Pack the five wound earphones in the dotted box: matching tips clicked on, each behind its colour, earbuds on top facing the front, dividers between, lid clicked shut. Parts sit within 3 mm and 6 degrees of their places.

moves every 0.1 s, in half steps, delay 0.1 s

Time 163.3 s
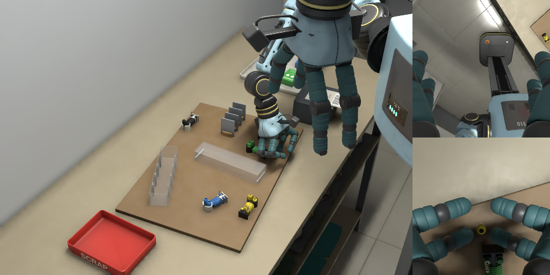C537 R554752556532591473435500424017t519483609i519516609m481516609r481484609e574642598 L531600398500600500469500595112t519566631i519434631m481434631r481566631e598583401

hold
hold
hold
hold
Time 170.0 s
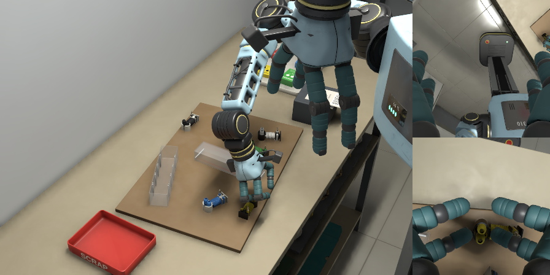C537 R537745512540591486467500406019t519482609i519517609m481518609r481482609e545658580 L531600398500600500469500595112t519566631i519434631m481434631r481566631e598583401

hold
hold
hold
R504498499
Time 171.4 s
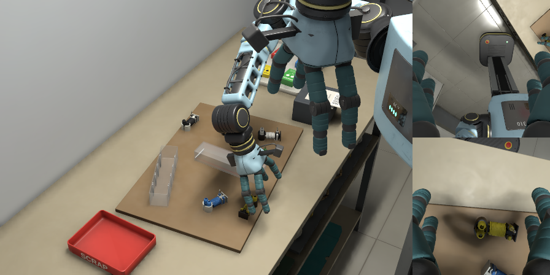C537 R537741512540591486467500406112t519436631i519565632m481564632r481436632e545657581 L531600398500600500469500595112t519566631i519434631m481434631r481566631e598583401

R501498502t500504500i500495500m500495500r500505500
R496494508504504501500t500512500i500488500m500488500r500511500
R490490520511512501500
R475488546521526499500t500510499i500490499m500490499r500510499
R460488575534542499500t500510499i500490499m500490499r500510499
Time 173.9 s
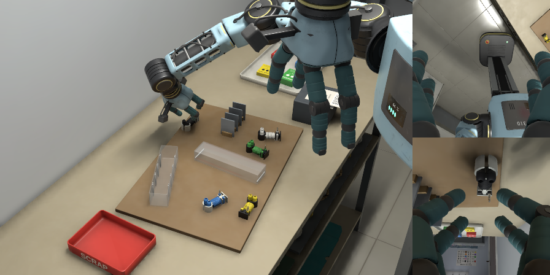C537 R488739597531582548414502551033t519475631i519524631m481524631r481476631e539657574 L531600398500600500469500595112t519566631i519434631m481434631r481566631e598583401

hold
hold
hold
R502506499
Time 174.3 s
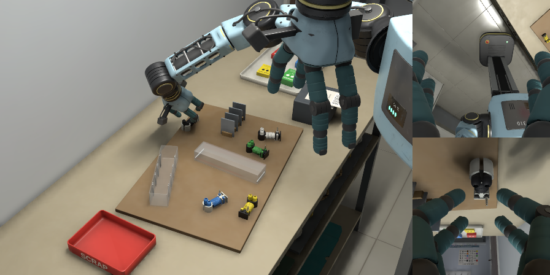C537 R488741597530582550414500552033t519475631i519524631m481524631r481476631e538658573 L531600398500600500469500595112t519566631i519434631m481434631r481566631e598583401

R502514499
R502526499498498501500
R503536497
R503534497
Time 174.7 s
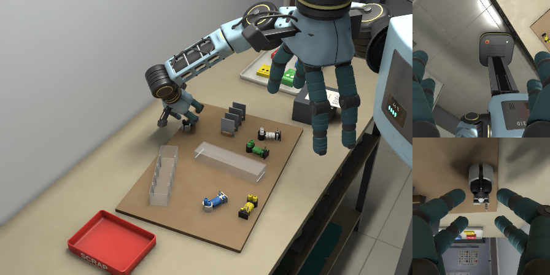C537 R488744597530582549414500551033t519475631i519524631m481524631r481476631e538660572 L531600398500600500469500595112t519566631i519434631m481434631r481566631e598583401

R504528499
R502516499
hold
hold
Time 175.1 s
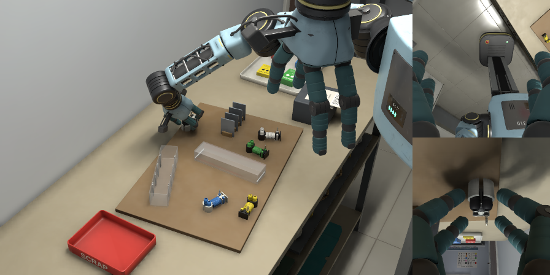C537 R488748597529582549414500551033t519475631i519524631m481524631r481476631e537663569 L531600398500600500469500595112t519566631i519434631m481434631r481566631e598583401

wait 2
R504498499t500504500i500496500m500495500r500504500
hold
Rt500504500i500496500r500504500
Rt500501500i500499500r500501500
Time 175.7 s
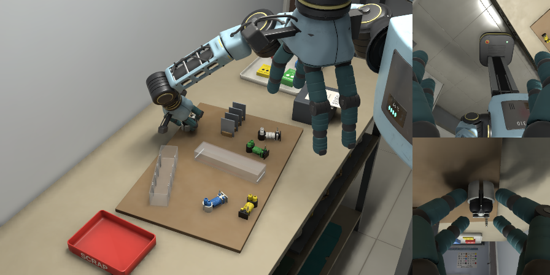C537 R488749597529582549414500551028t519478631i519522631m481522631r481478631e537663569 L531600398500600500469500595112t519566631i519434631m481434631r481566631e598583401

Ri500499500r500501500
Rm500499500
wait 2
R506492498t500501500
R507486502
R509474508499500503500
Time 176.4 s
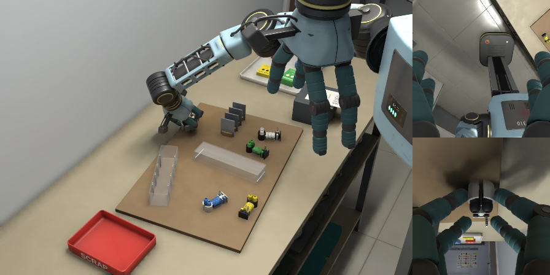C537 R488748597529582549414500551026t519479631i519521631m481519631r481480631e537663569 L531600398500600500469500595112t519566631i519434631m481434631r481566631e598583401

R513464515493500504500i500498500m500499500
R519458525479500513500r500501500
R525460536460502524500
R529468543440502535500
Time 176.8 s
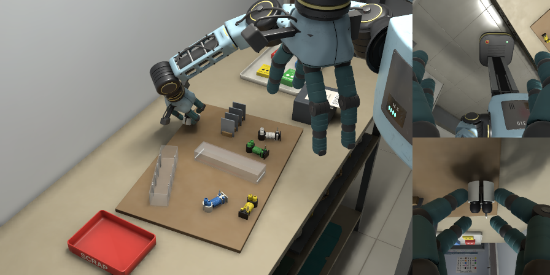C537 R489744600526586544414500551026t519479631i519521631m481518631r481480631e541659575 L531600398500600500469500595112t519566631i519434631m481434631r481566631e598583401

R532480544424500544500
R530488545423500547500
R528492546430500542500
R525490549453502530500
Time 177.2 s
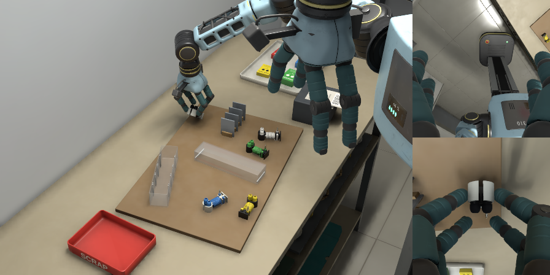C537 R494742605506599508414501551026t519479631i519521631m481518631r481481631e556651590 L531600398500600500469500595112t519566631i519434631m481434631r481566631e598583401

R525490551484502514500
R523490545508502499500
R522492535520500489500
R516494522521500489500
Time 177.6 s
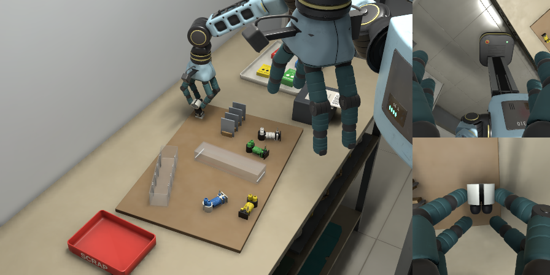C537 R497741613499600498414500551026t519479631i519521631m481518631r481481631e562648593 L531600398500600500469500595112t519566631i519434631m481434631r481566631e598583401

hold
hold
hold
hold
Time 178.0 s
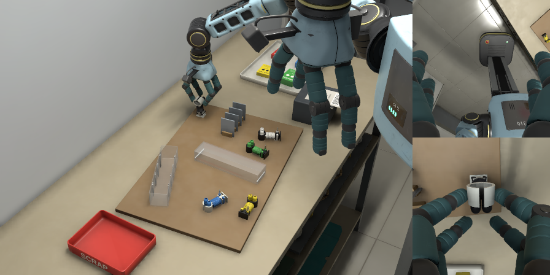C537 R498740615503600506414500551026t519479631i519521631m481518631r481481631e562648593 L531600398500600500469500595112t519566631i519434631m481434631r481566631e598583401

hold
R502492499t500503499i500496499m500497499r500503499
R504486499i500495498
R504468499t500504499m500496498r500504499
R504452499m500498499
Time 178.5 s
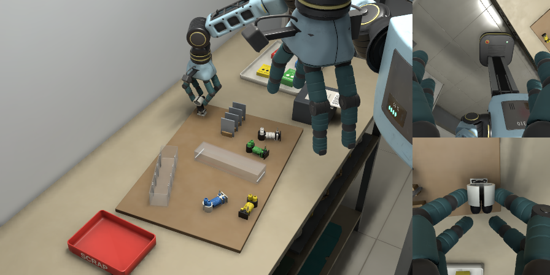C537 R498740615503600506414500551025t519480631i519520631m481516630r481483630e562648593 L531600398500600500469500595112t519566631i519434631m481434631r481566631e598583401

R500434494499496498500
R497426484499488498500i500495499
R485436456497470497500
R473452427494448496500
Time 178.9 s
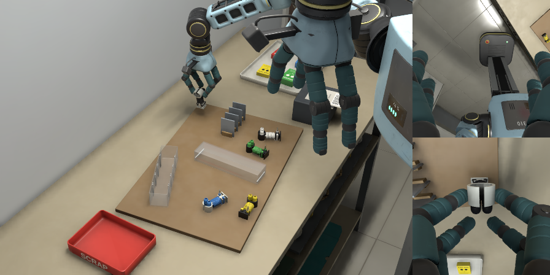C537 R498731614503600506413500550024t519480631i519520631m481515630r481485630e565645595 L531600398500600500469500595112t519566631i519434631m481434631r481566631e598583401

R460472393492426494500
R452488368492410494500
R447496353490402495500
R445498348488398496500e439520468
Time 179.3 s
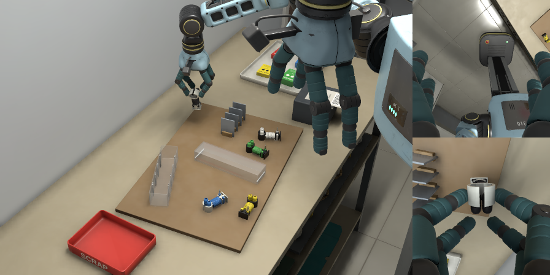C537 R493725600504600504402504518024t519480631i519520631m481515630r481485630e563645594 L531600398500600500469500595112t519566631i519434631m481434631r481566631e598583401

R446498343488396496500e429518458
R447498341489396497500e429520452
R446498339487396498500e422522442
R447500336487396498500
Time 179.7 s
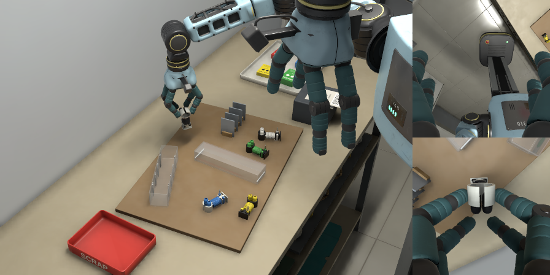C537 R484726576506600501408506462024t519480631i519520631m481515630r481485630e553648588 L531600398500600500469500595112t519566631i519434631m481434631r481566631e598583401

R449498334485396501500
R453500332486396503500
R457500339486400503500
R463504352488410502500
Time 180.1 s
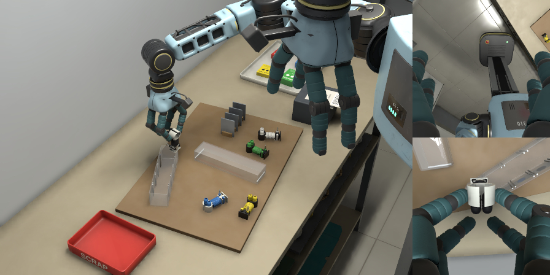C537 R475726550507600497443502418024t519480631i519520631m481515630r481485630e541652578 L531600398500600500469500595112t519566631i519434631m481434631r481566631e598583401

R472506385491430503500
R482508420492452503500
R492506456
hold
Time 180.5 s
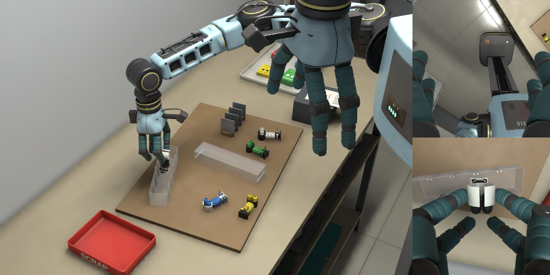C537 R469727530509599495482496402024t519480631i519520631m481515630r481485630e533655566 L531600398500600500469500595112t519566631i519434631m481434631r481566631e598583401

R502500493499496503500
hold
hold
hold
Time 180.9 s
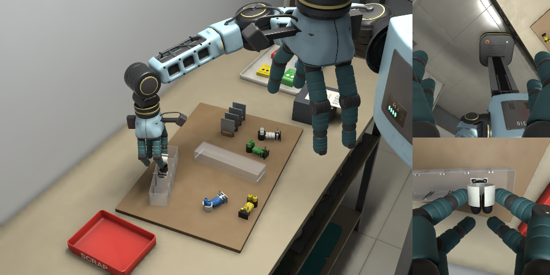C537 R469728528508599494487495401024t519480631i519520631m481515630r481485630e532656564 L531600398500600500469500595112t519566631i519434631m481434631r481566631e598583401

R516498499499500498500
R534498499499500496500
R563500498497500492500e520492535
R583504497497500491500e528492546
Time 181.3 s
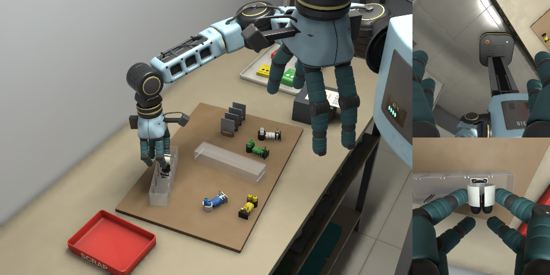C537 R471728528509599493488495401024t519480631i519520631m481515630r481485630e533656565 L531600398500600500469500595112t519566631i519434631m481434631r481566631e598583401

R592514497494500489500e533494548
R585526497495500491500
R563544498497500492500
R537556498498500494500
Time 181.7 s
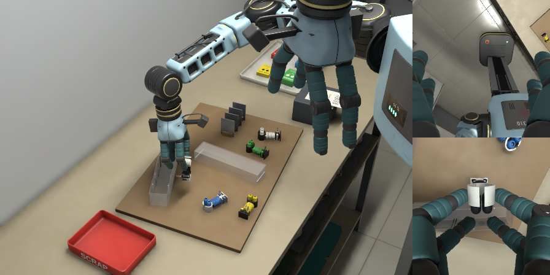C537 R485730527513599491487493401024t519480631i519520631m481515630r481485630e538655573 L531600398500600500469500595112t519566631i519434631m481434631r481566631e598583401

R518554498
R508542499
R504530499
R502520499
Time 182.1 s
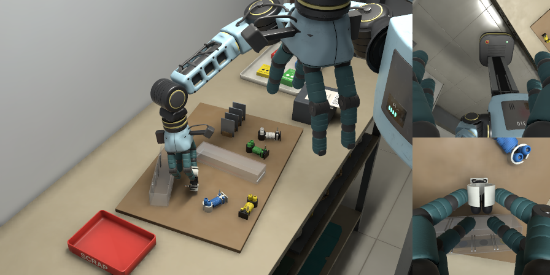C537 R487739527515598491487493401024t519480631i519520631m481515630r481485630e539657573 L531600398500600500469500595112t519566631i519434631m481434631r481566631e598583401

R504516499
R504512499
R502508499
R502504499
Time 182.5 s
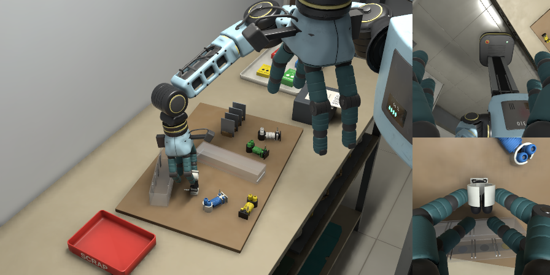C537 R488741527515598491487493401024t519480631i519520631m481515630r481485630e538659573 L531600398500600500469500595112t519566631i519434631m481434631r481566631e598583401

hold
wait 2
Rt500501500i500497499
R502500499t500501500i500501500
Rt500498500i500502500m500502500r500498500
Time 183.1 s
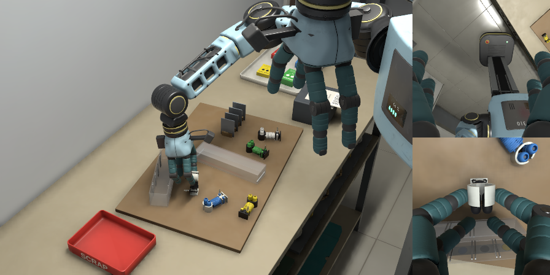C537 R488742527515598491487493401024t519480631i519520631m481515630r481485630e538659572 L531600398500600500469500595112t519566631i519434631m481434631r481566631e598583401

R502502499t500497500i500503500m500503500r500497500
hold
Rt500499500i500501500
Rm500504501r500496501
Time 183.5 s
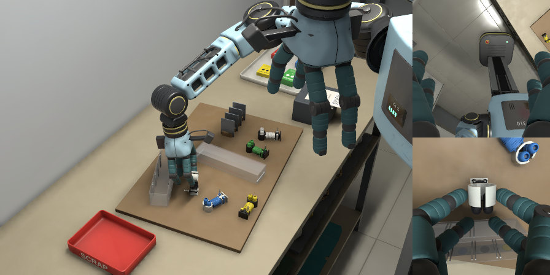C537 R487742527515598491487493401030t519477631i519523631m481517630r481483630e538659572 L531600398500600500469500595112t519566631i519434631m481434631r481566631e598583401

Rm500505501r500495501
Rm500505501
hold
hold
R502494499
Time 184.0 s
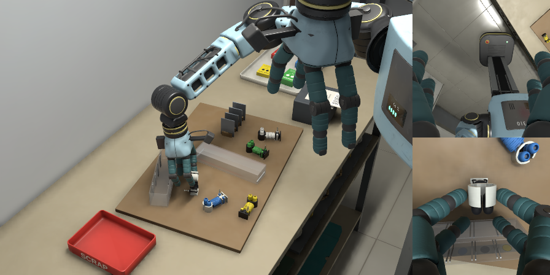C537 R487742527515598491487493401030t519477631i519523631m481522631r481478631e538659572 L531600398500600500469500595112t519566631i519434631m481434631r481566631e598583401

R502486499t500499500r500499500
R504472499
R504458499501500504500
R504450499506500511500
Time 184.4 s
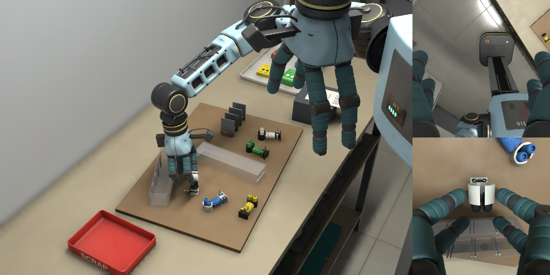C537 R487740527515598491487493401031t519476631i519523631m481522631r481477631e538659573 L531600398500600500469500595112t519566631i519434631m481434631r481566631e598583401

R506450498513500519500
R507464496514500523500
R508478497514500523500
R506490498509500516500
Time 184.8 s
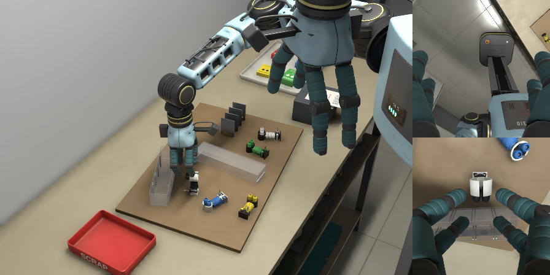C537 R488733527505600497488497401031t519476631i519523631m481522631r481477631e540655576 L531600398500600500469500595112t519566631i519434631m481434631r481566631e598583401

hold
hold
hold
R502500499
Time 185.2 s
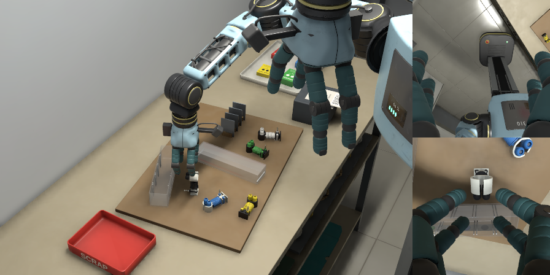C537 R488733527500600500488500401031t519476631i519523631m481522631r481477631e541655577 L531600398500600500469500595112t519566631i519434631m481434631r481566631e598583401

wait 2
R502506499
R502514499
R502528499
R502536499503500501500
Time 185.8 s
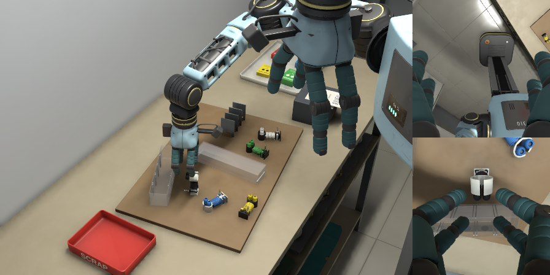C537 R488734527500600500488500401031t519476631i519523631m481522631r481477631e541655577 L531600398500600500469500595112t519566631i519434631m481434631r481566631e598583401

R502536499
R502528499
R502518499
hold
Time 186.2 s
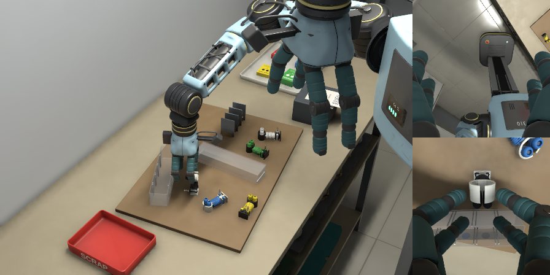C537 R488739527500600501488501401031t519476631i519523631m481522631r481477631e540657576 L531600398500600500469500595112t519566631i519434631m481434631r481566631e598583401

hold
hold
hold
Rt500504500i500495500m500496500r500504500
R503496497
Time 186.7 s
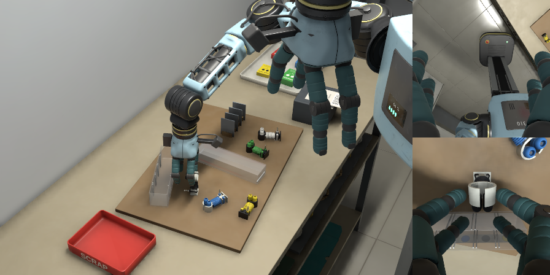C537 R488741527500600501488501401031t519476631i519523631m481522631r481477631e540657575 L531600398500600500469500595112t519566631i519434631m481434631r481566631e598583401

Rt500504500
Rt500501500i500499500m500499500r500501500
Rt500502499i500495498m500497499r500503499
hold
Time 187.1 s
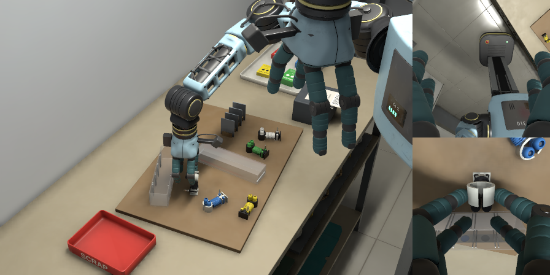C537 R488740527500600501488501401026t519479631i519521631m481519631r481481631e540657575 L531600398500600500469500595112t519566631i519434631m481434631r481566631e598583401

Rt500504499i500494498m500496499r500504499
Ri500495499
hold
hold
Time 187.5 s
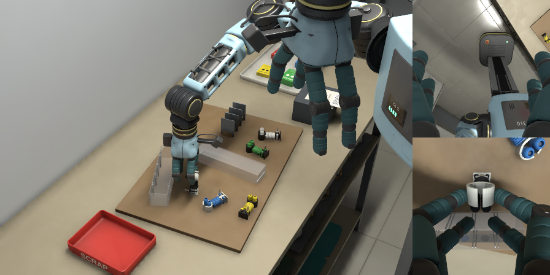C537 R488740527500600501488501401024t519480631i519520631m481516630r481484630e540657575 L531600398500600500469500595112t519566631i519434631m481434631r481566631e598583401

hold
R502492499
R502482499
R502464499e503482508
R502448499e501474508
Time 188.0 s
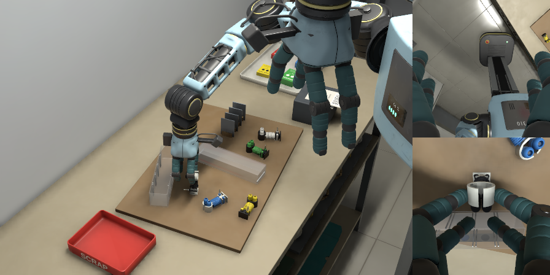C537 R488740527500600501488501401024t519480631i519520631m481515630r481484630e540657576 L531600398500600500469500595112t519566631i519434631m481434631r481566631e598583401

R500436500e501472508
R492432501e499478504
R468440500
R444456502
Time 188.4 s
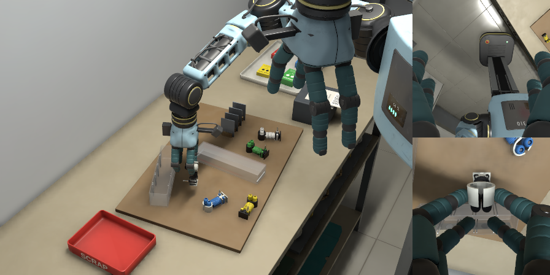C537 R487731527500600501488500401024t519480631i519520631m481515630r481484630e541653577 L531600398500600500469500595112t519566631i519434631m481434631r481566631e598583401

R420476501500498500500
R410490503
R423502503
R446506501
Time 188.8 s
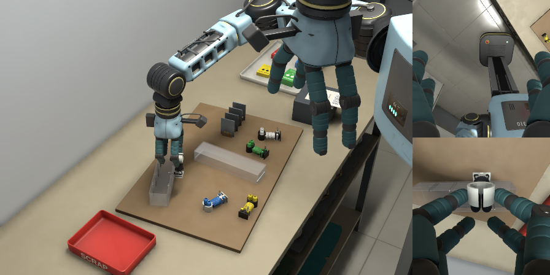C537 R476726528500600500489500401024t519480631i519520631m481515630r481484630e536653572 L531600398500600500469500595112t519566631i519434631m481434631r481566631e598583401

R473506501
hold
hold
hold
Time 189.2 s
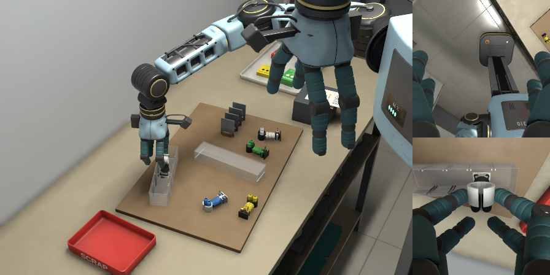C537 R469727528500600500489500401024t519480631i519520631m481515630r481484630e533654567 L531600398500600500469500595112t519566631i519434631m481434631r481566631e598582401

hold
R500504500
R499510498501500497500
R499524498501500496500
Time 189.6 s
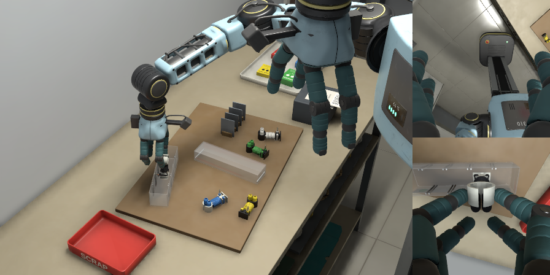C537 R469727528500600501489500401024t519480631i519520631m481515630r481484630e533654567 L531600398500600500469500595112t519566631i519434631m481434631r481566631e598583401

R499538498503500495500
R500550500
R502556499
R502552499
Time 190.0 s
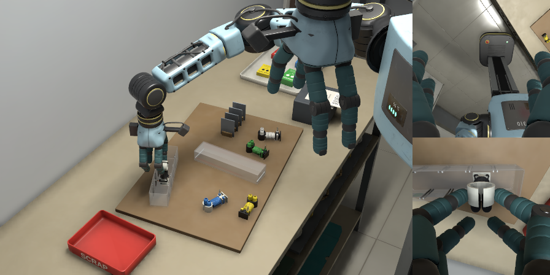C537 R468733528503600501489502401024t519480631i519520631m481515630r481484630e532657564 L531600398500600500469500595112t519566631i519434631m481434631r481566631e598583401

R502542499
R504528499
R504516499
R504508499
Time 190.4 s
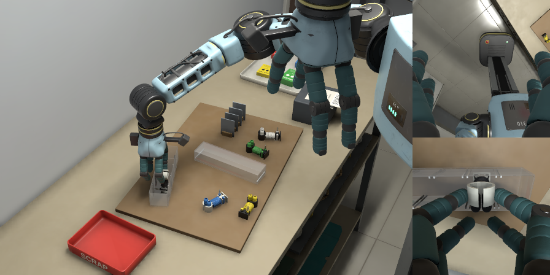C537 R468740528502600502489502401024t519480631i519520631m481515630r481484630e532660561 L531600398500600500469500595112t519566631i519434631m481434631r481566631e598582401

hold
hold
hold
R502498499
hold
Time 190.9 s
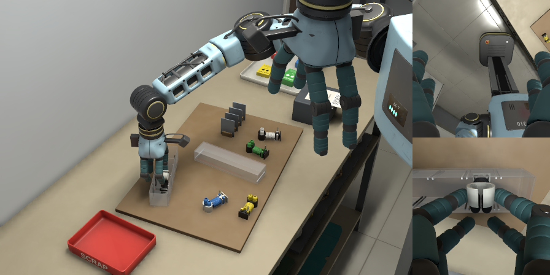C537 R468741528502600502489502401024t519480631i519520631m481515630r481484630e532661561 L531600398500600500469500595112t519566631i519434631m481434631r481566631e598583401

hold
hold
Rt500502500i500495499
Rt500501500i500498500
Rt500499500i500501500m500501500r500499500
Rt500497500i500503500m500503500r500497500
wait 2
Rt500500499m500504501r500496501
Rt500501500m500505501r500496501
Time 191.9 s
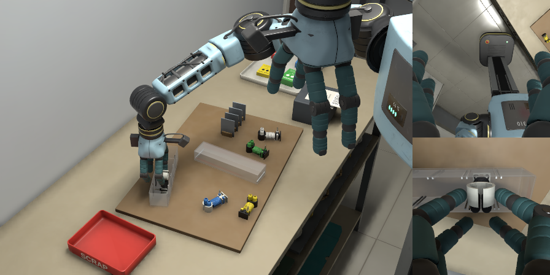C537 R468741528502600502489502401030t519477631i519523631m481518630r481482630e532660561 L531600398500600500469500595112t519566631i519434631m481434631r481566631e598583401

Rt500501500r500496501
Rt500500501
Rm500502501
Rt500499500
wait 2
R502496499
R504492499
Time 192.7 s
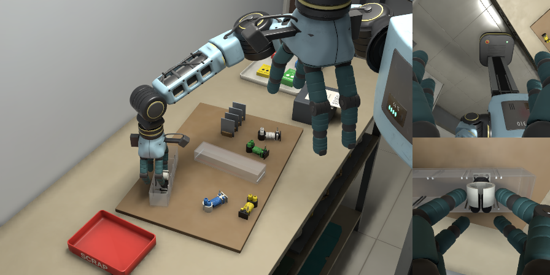C537 R468741528502600502489502401030t519477631i519523631m481523631r481478631e532660561 L531600398500600500469500595112t519566631i519434631m481434631r481566631e598583401

R504476499
R504460499500502500500
R510452499501516497500
R516454497504534494500
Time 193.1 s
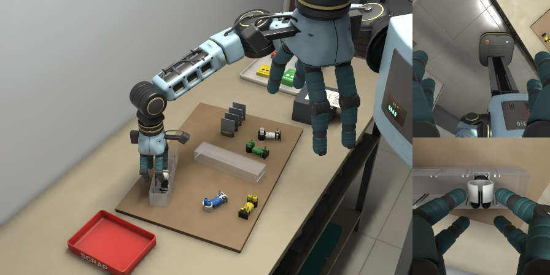C537 R469737528502600502488502401030t519476631i519523631m481523631r481478631e532659562 L531600398500600500469500595112t519566631i519434631m481434631r481566631e598582401

R528466495508558493500
R537480492512578492500
R545490489516594492500
R549496488518600492500
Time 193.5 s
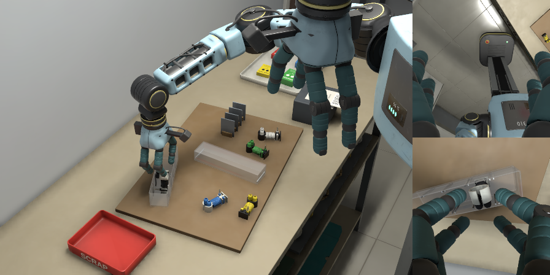C537 R473732527507600505458507409030t519476631i519523631m481523631r481478631e532657564 L531600398500600500469500595112t519566631i519434631m481434631r481566631e598583401

R552498487521602493500e496498495
R554498484523604494500
R555496482526602496500
R556496479527602497500
